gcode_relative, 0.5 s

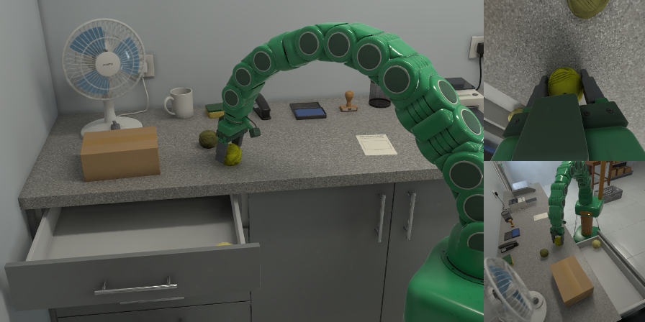R 818 31 941, 26 1 -96, 4 -100 0, 62. Camera -233 1212 1716, 57 -68 -45, -77 -63 -3

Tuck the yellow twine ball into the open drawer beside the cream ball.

G91 G1 X-4.2 Y5.4 Z22.2 A0.0 B0.0 C0.0 S49.5
